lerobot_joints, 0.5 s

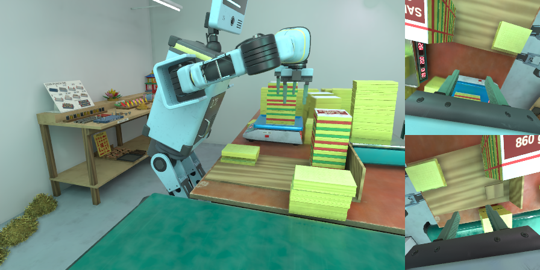R joints 128 31 -87 105 -75 98 -14, 448 -114 318, 0 -2 -100, 100 -2 0, 59. L joints 133 35 -91 113 -70 95 -13, 412 130 327, 0 2 -100, -100 2 0, 59. Torso joints 444. Base. Camera 422 -1156 464, -31 91 -27, 95 31 -2
{"right_j1.pos": 127.8, "right_j2.pos": 30.6, "right_j3.pos": -87.5, "right_j4.pos": 104.6, "right_j5.pos": -74.7, "right_j6.pos": 97.9, "right_j7.pos": -13.9, "right_grip.pos": 54, "left_j1.pos": 133.4, "left_j2.pos": 35.3, "left_j3.pos": -91.0, "left_j4.pos": 112.7, "left_j5.pos": -69.7, "left_j6.pos": 94.6, "left_j7.pos": -13.3, "left_grip.pos": 54, "t1.pos": 444.4, "forward.pos": 0.0, "left.pos": 0.0, "turn_left.pos": 0.0}

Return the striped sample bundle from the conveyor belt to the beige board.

{"done": true}
